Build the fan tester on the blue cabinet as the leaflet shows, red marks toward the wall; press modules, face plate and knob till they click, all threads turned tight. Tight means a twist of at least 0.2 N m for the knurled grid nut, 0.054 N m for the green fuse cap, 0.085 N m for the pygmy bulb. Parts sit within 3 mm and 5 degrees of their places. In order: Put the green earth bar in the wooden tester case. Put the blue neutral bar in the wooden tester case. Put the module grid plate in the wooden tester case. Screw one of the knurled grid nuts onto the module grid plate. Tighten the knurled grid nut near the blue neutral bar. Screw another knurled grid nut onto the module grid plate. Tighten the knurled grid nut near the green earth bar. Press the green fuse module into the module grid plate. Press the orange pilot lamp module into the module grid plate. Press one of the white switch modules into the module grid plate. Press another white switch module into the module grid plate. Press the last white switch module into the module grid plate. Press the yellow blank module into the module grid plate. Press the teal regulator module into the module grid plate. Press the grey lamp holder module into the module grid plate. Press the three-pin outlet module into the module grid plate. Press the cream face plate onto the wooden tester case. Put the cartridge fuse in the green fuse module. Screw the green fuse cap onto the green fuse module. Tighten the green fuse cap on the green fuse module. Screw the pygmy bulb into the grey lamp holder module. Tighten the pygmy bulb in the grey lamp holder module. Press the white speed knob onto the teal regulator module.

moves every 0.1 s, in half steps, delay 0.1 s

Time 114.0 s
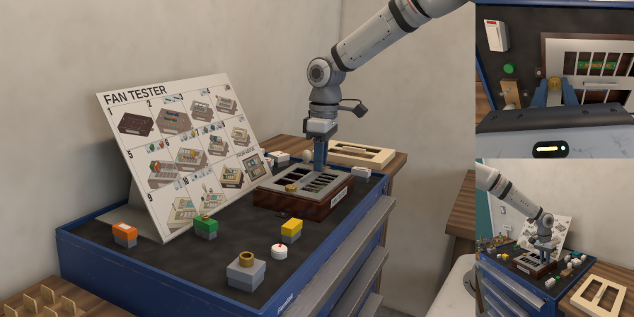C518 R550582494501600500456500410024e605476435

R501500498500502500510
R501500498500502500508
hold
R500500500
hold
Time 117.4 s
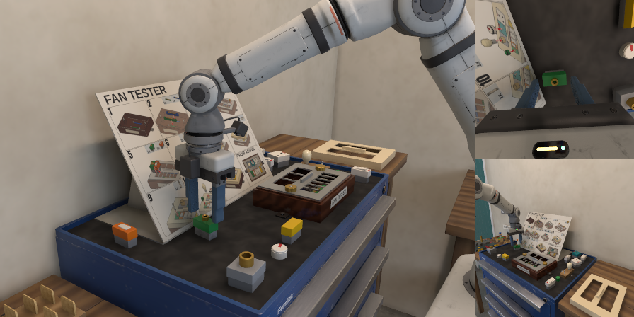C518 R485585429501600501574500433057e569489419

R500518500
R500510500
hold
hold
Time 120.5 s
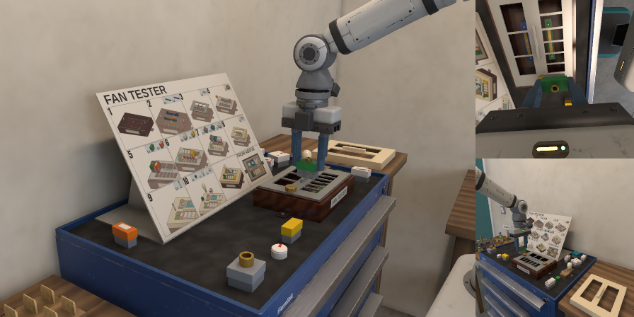C518 R539569459500600500584500446044e614472419

hold
hold
hold
R500518500
R502534501
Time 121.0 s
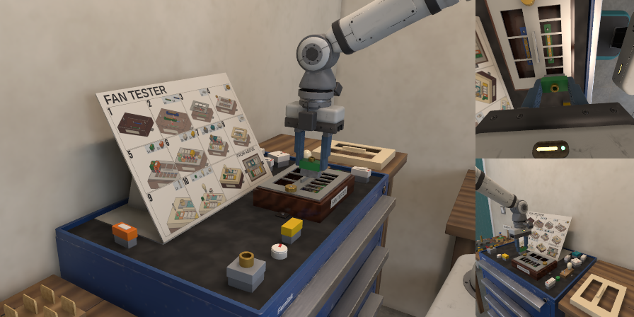C518 R539569460500600501584500446044e614472419

R499540502
R499532502
R501524498
R501518498
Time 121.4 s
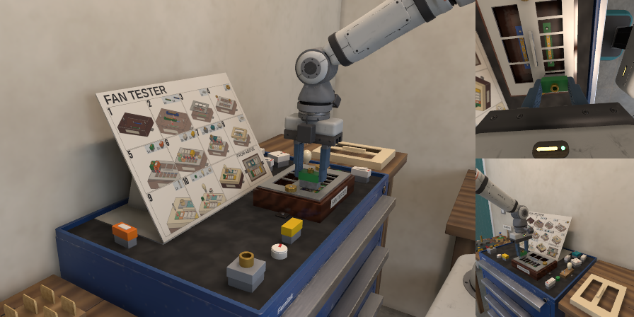C518 R539576460501600501584500446044e611472421

R500516500
R500516500
R500516500
R500516500
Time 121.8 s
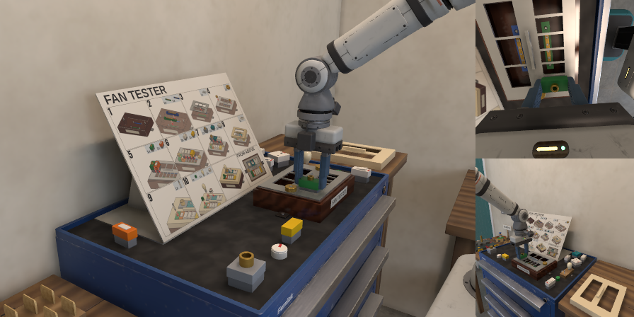C518 R539580460501600501584500446044e609473422

R500518500
R500522500
R500524500
R500522500
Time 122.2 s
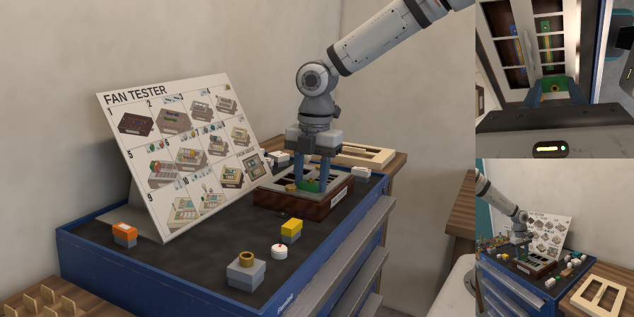C518 R539581460500600501584500447044e608473422

R500514500
R500508500
R500506500
hold
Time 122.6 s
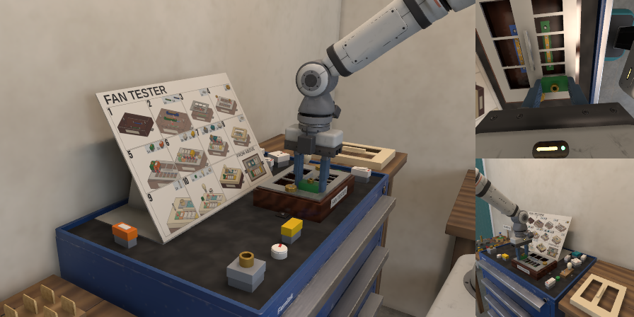C518 R539581460500600501584500447044e609473422

hold
R500506500500500500510
hold
R500504500
R500494500
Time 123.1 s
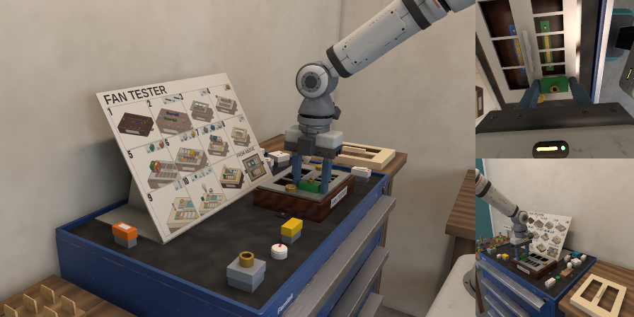C518 R539582460500600501584500447054e609473422

R500490500
hold
hold
R500498500
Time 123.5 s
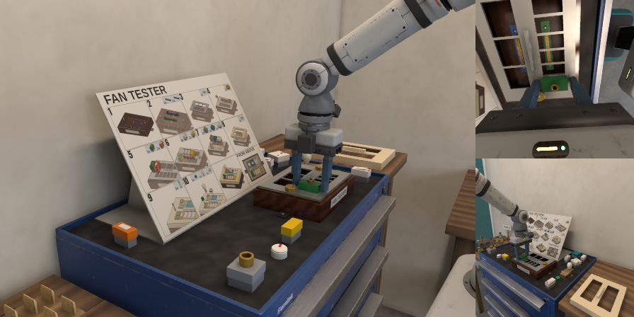C518 R539580460500600501584500447054e609473422

hold
R500498500500500500497
hold
hold
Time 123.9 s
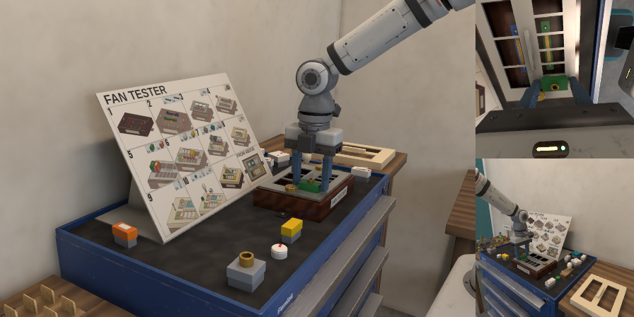C518 R539580460500600501584500447051e609473422

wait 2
R500488500
R500474500
R498460499
R497458495500496500506
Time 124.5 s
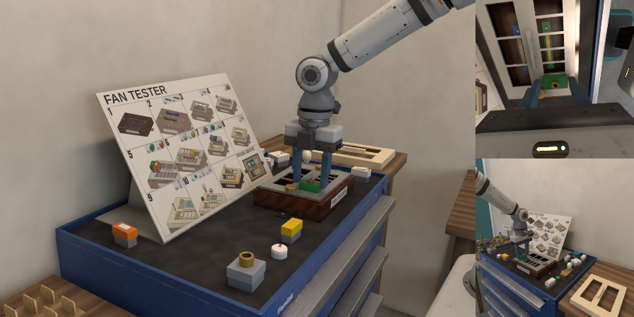C518 R539577460500600501584500446051e611472420

R483470486499484502500
R467488471497466500500
R441498452497442500500
R421500438497424500500
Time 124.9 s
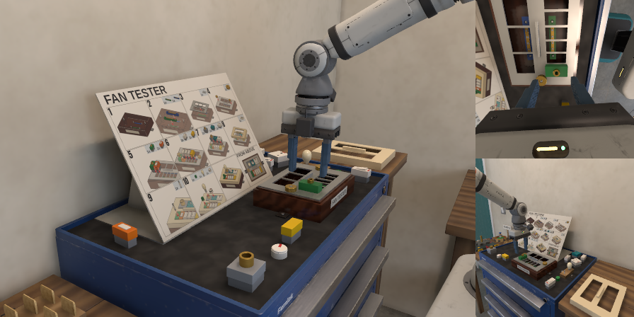C518 R534571456500600500592500462057e609473420

R414500429497414500500
R410500426497412500500
R408502426496410499500
R408502426496410499500
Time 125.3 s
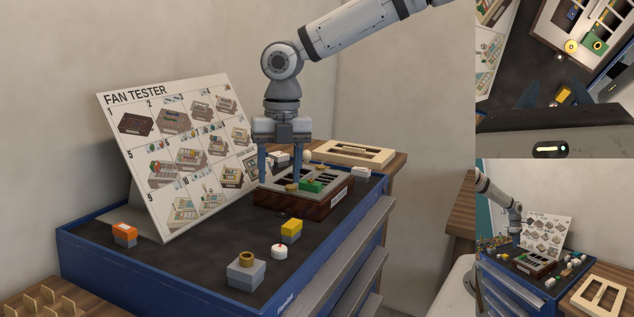C518 R516571441501600498597499523057e596476420

R406500428496410499500
R408498429496410499500
R408500432497410497500
R406502435497412497500
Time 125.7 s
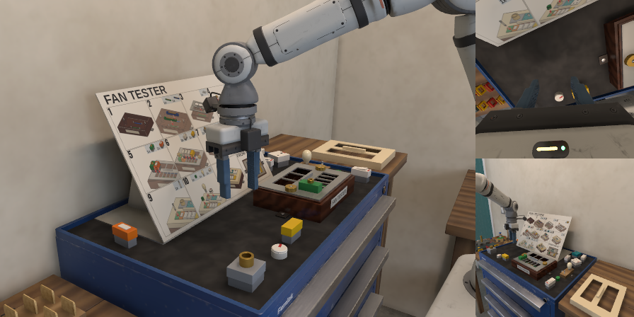C518 R496571426505600497563499578057e579483417

R403502438497412497500
R400500441497410497500
R398500447500410497500
R396500459500412497500
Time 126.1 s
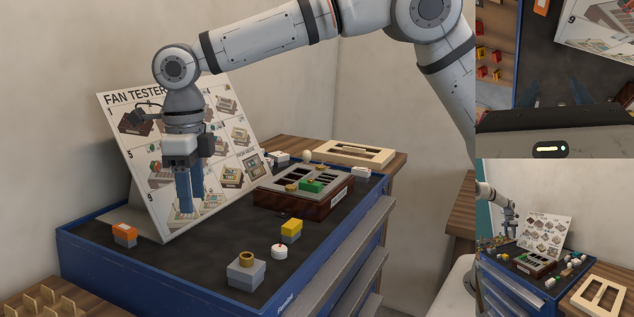C518 R476571413509600500503500600057e559496412

R399502480500416497500
R402504503501420498500
R419516533501424498500
R442534561501428498500
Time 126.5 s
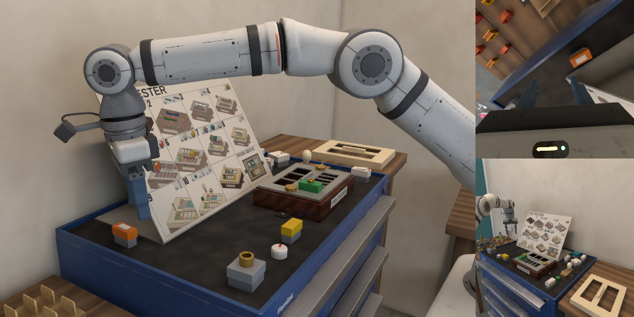C518 R455572410510599506446500584057e541518410

R468540562502446501500
R488534542502468501500
R497518516502486501500
R499508507
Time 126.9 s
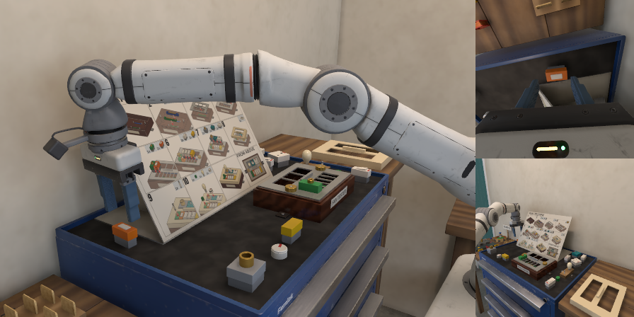C518 R449580420508599510421500561057e538524414

hold
hold
R502516501
R500532503
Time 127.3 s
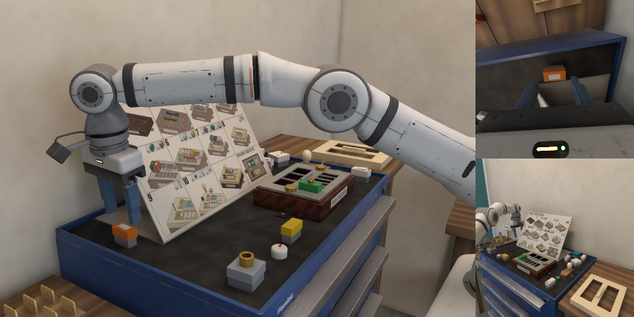C518 R449580421507599510420500561057e538523414

R500534503
R502524501
hold
R500502500
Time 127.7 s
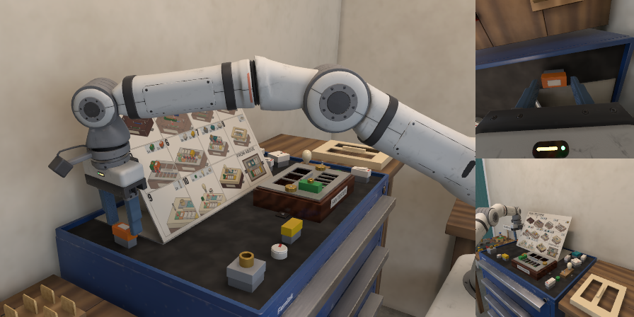C518 R449587421508599510420500561057e538523414

hold
R500500500500500500480
hold
hold
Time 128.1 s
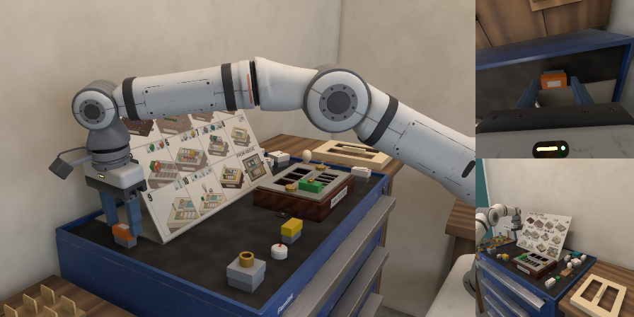C518 R449587421508599510421500561054e538523414

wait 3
R500500500500500500491
hold
hold
R500488500
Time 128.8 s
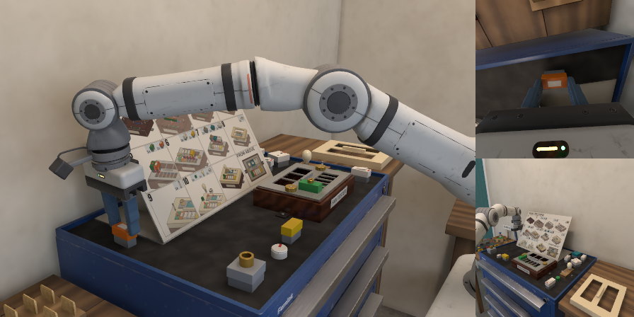C518 R449587421508599510421500561044e538523414

R501474498
R508444491
R518420482
R549408471500498500500
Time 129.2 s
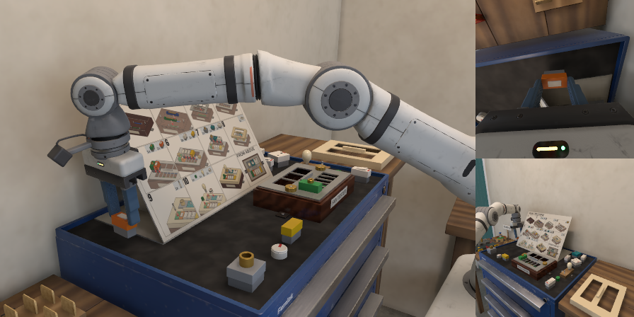C518 R450576420507599510421500561044e540520413

R583418468
R611444490500498500500
R622472520500496500500
R623492547
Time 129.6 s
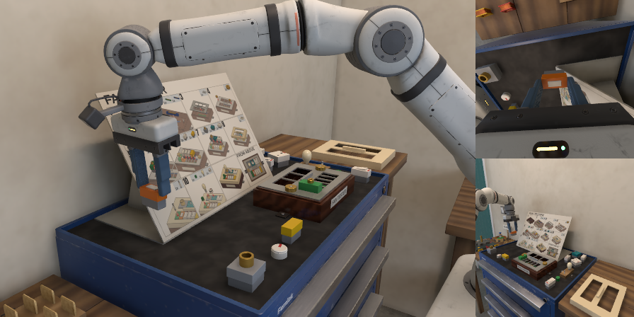C518 R471564418507599510419499559044e560496412

R619498557
R617500563500498497500
R612500569500496497500
R609500575
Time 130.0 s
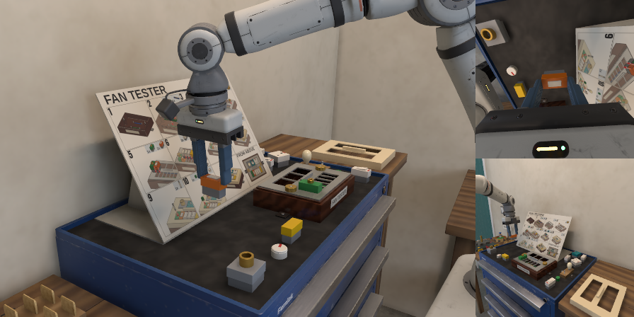C518 R496564430507599510418500557044e581481417

R608498577501498498500
R608498577501498498500
R607500578501496498500
R604500581
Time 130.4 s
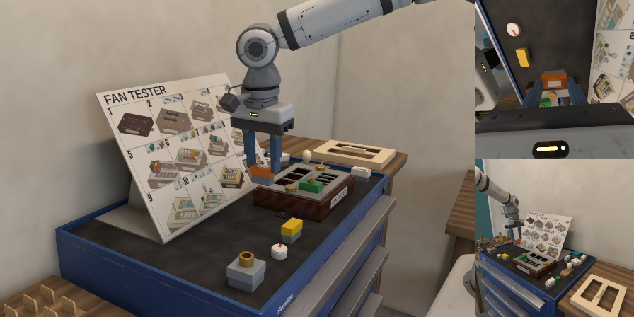C518 R518564446507599510417500556044e600475419

R601498581500498500500
R594500575500498500500
R583502566501498498500
R556510545
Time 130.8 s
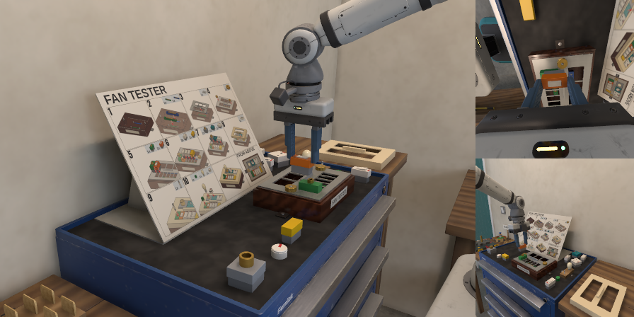C518 R538564461506599510416500554044e613472419

R529516525501498498500
R509512511
hold
hold
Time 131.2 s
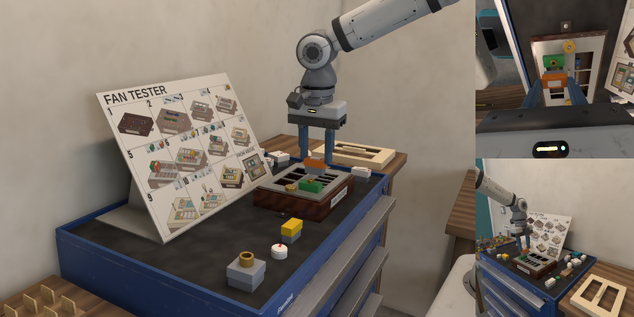C518 R542566465507599510416500554044e615472419

hold
R500516503
R502534504
R500538503
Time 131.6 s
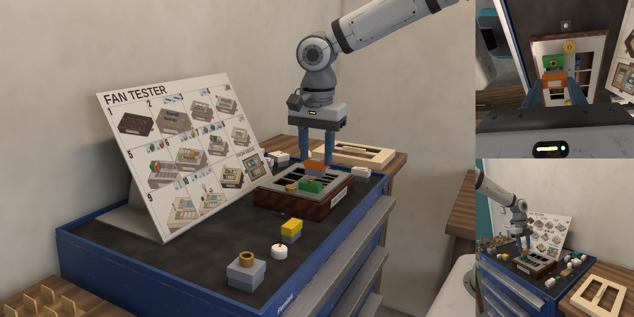C518 R542570465507599510416500554044e613472419

R499532502
R500522500
R500518500
R502516501
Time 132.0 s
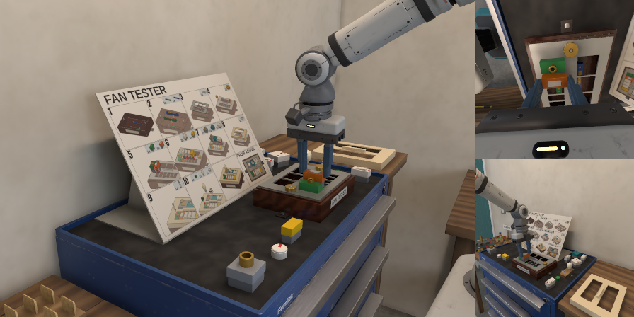C518 R542575465507599510416500554044e611472421

R499518502
R499518502
R500516500
R500518500
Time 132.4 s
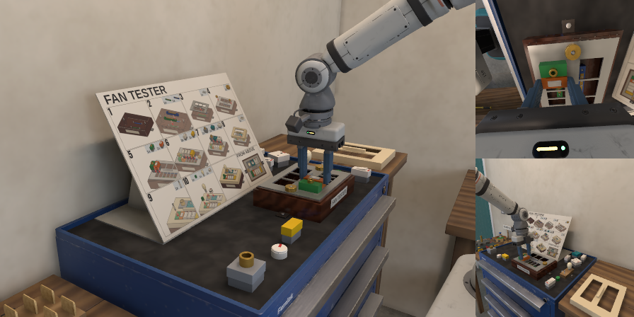C518 R543578465507599510416500554044e609473421

R500520500
R500522500500500500500
hold
R499512502
R499506502
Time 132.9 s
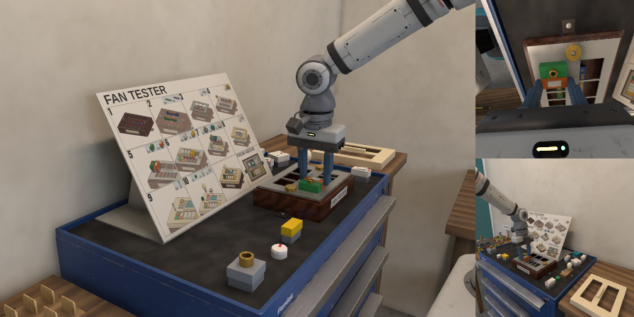C518 R543579465507599511416500554044e609473422

R499504502
hold
hold
R499504502500500500510
hold
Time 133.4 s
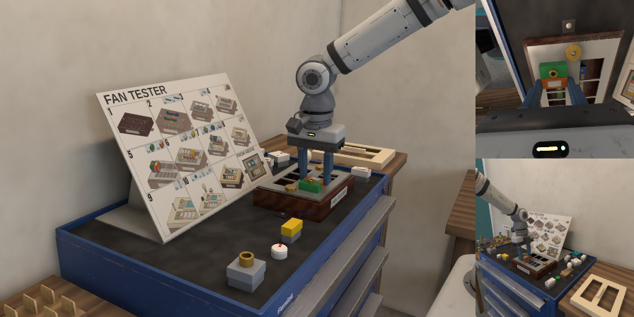C518 R543579465507599510416500554044e609473421

R499502502
R500494500
R501490498
hold
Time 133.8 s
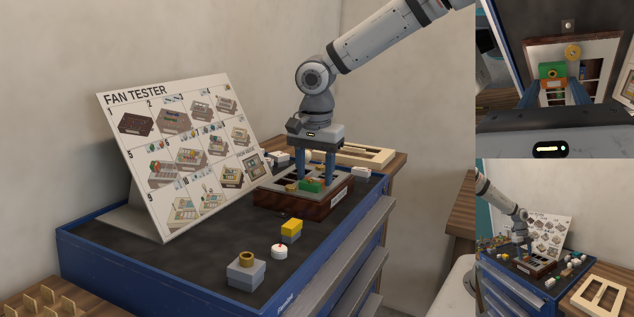C518 R542578465507599510416500554054e610473421

R500496500
R500498500
hold
R500500500500500500497
hold
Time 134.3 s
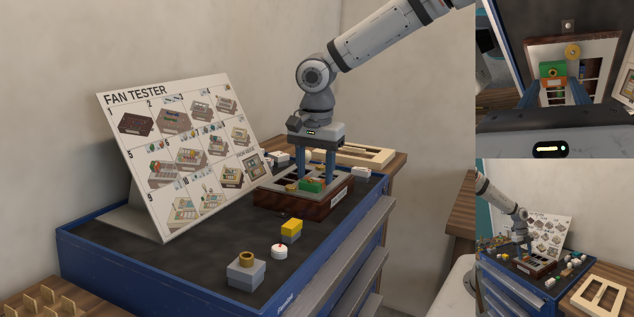C518 R542578465507599510416500554054e610473421

hold
hold
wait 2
R502488501
R499476507500500500506
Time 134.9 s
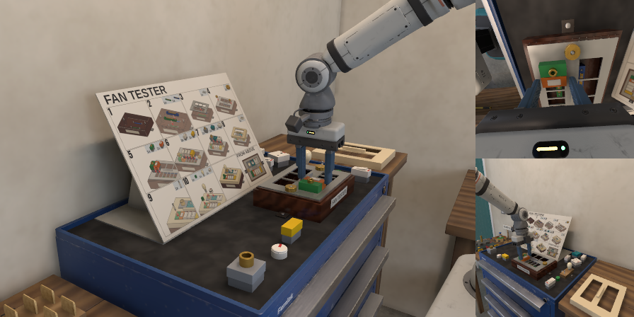C518 R542578465507599510416500554051e610472421

R498474530
R493480557499498502500
R486490590496496502500
R478496615496496502500
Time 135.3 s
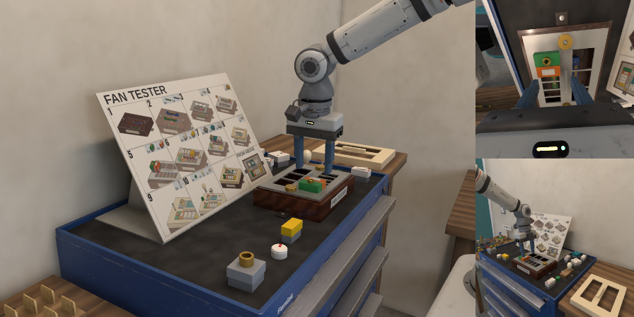C518 R541573473506599510415500553057e608473425

R470500627496496502500
R465502628496496502500
R462500625497496503500
R456500625497496503500
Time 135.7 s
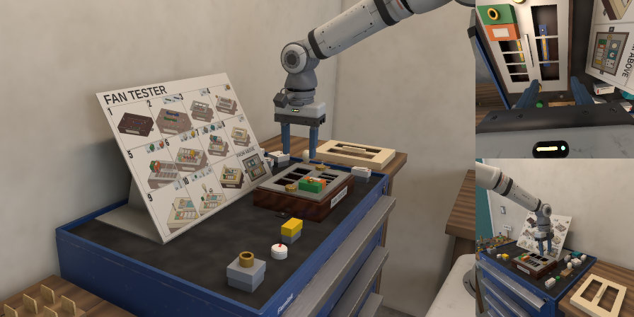C518 R535573499505600506414501550057e596480441

R452500624497496503500
R447502623496496505500
R444500621496496505500
R444502618497496503500
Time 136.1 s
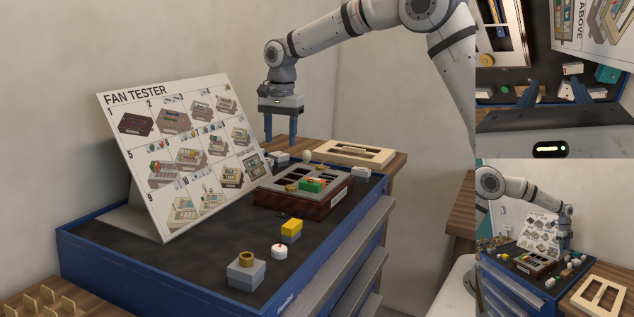C518 R525573525502600502412501548057e584493460

R445512608497496503500
R449524593
R465530562499498502500
R480528533
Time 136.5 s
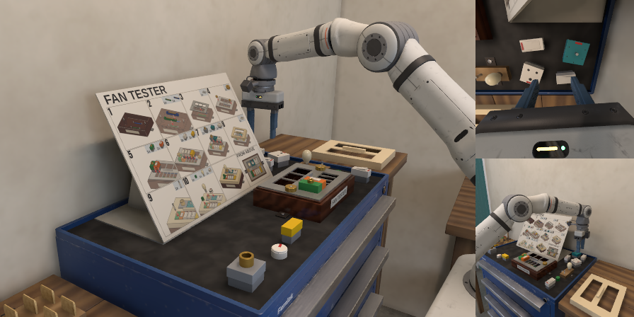C518 R515576547501600500411501546057e574514476

R491516511
hold
hold
hold
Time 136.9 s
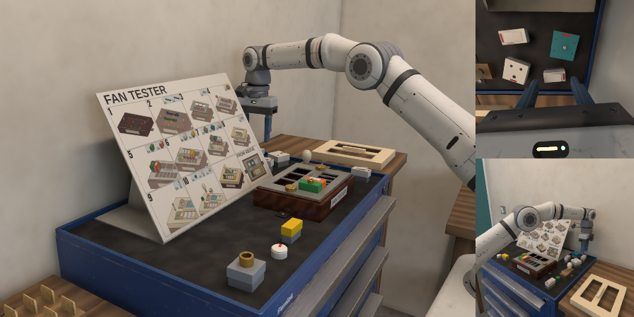C518 R513579549500600500411500545057e573517478

hold
R500500500
R502510501
R502530504
R502540504
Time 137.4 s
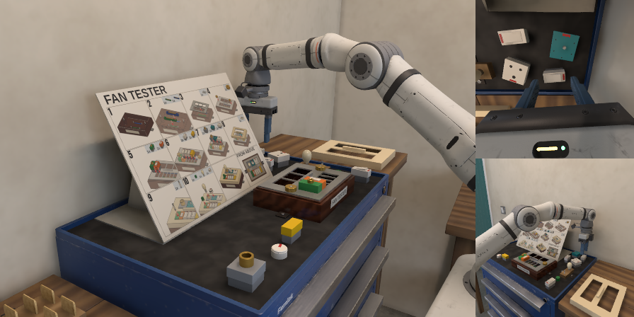C518 R513581549500600500411500545057e572517478

R502534501
R501518498
R501508498
hold
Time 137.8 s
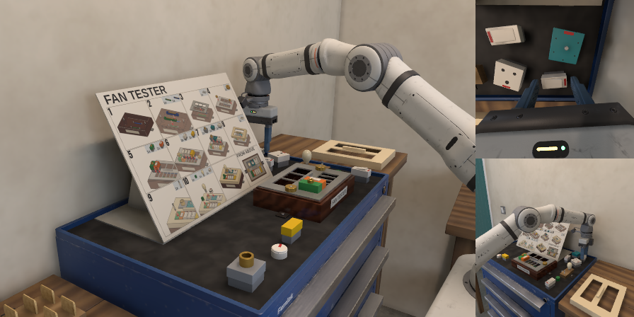C518 R513587550500600500411500545057e572518478

hold
R500498500500500500480
hold
hold
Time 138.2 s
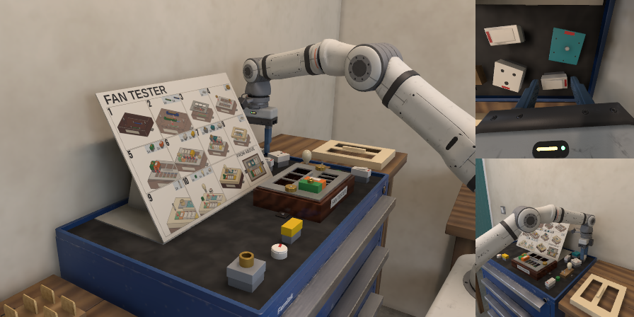C518 R513587550500600500411500545050e572518478

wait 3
R500500500500500500491
hold
hold
R500488500
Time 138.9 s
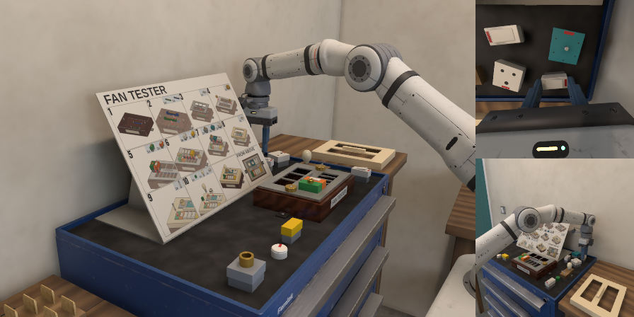C518 R513587550500600500411500545044e572518478

R501472496
R506442487
R513418469500502500500
R526416436
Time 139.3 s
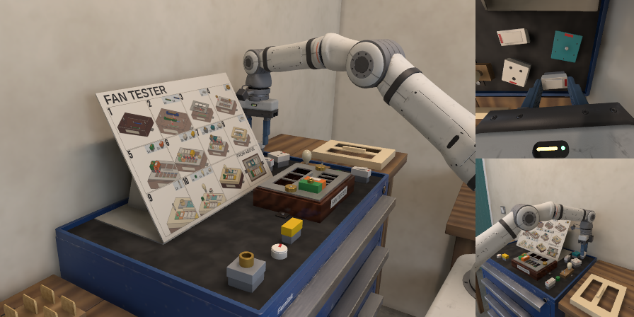C518 R514576547500600500411500546044e574513475

R538432406498504499500
R548458386
R550484380500504500500
R551498375500504500500
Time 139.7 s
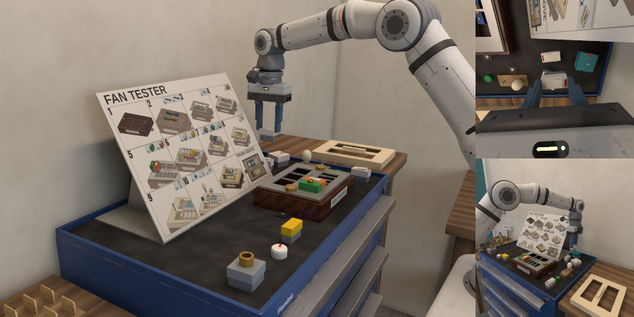C518 R523567525500600500412500548044e585491457

R552498374498504499500
R551498373498504499500
R551500375497504500500
R551500375497504500500
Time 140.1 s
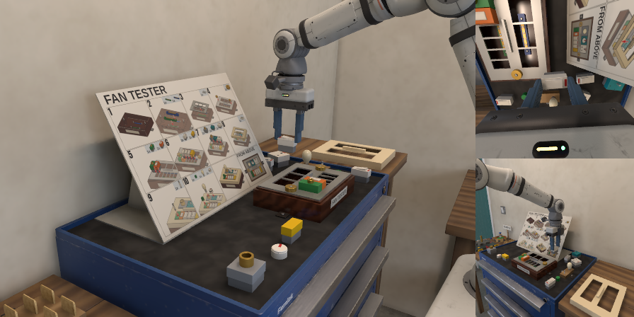C518 R534567499500600500414500551044e599478438

R550500377498504499500
R546498384498504499500
R540498400498504499500
R529500432
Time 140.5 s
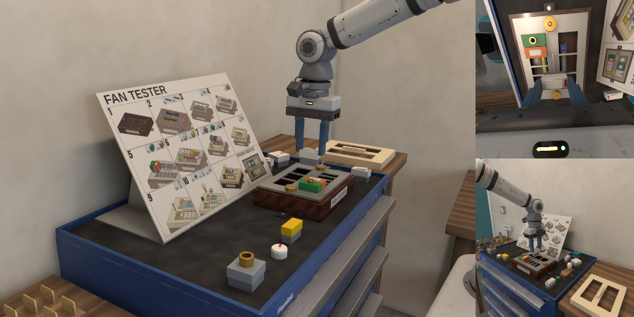C518 R544567475500600500415500553044e612472423

R513500464
R503500487
hold
hold
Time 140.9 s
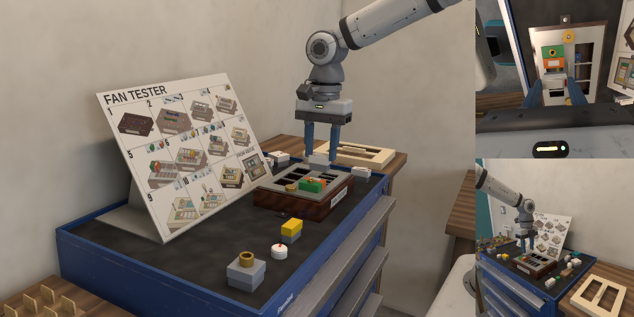C518 R546567470501600500415501553044e615472420

hold
hold
R500516500
R500534500502502501500
R499538502
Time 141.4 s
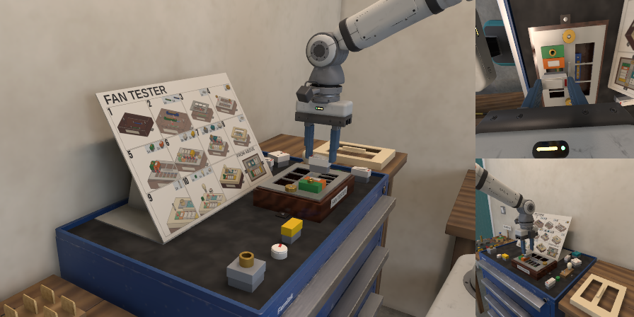C518 R546570470501600500416500554044e614472421

R500532500
R500524500
R500518500
R500516500
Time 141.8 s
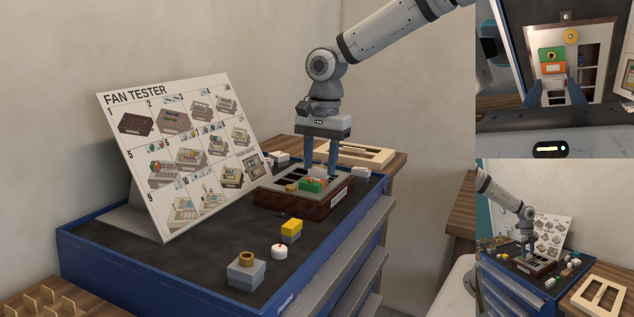C518 R546575470500600500416500554044e612472422

R499518502
R499518502
R499516502
R499520502
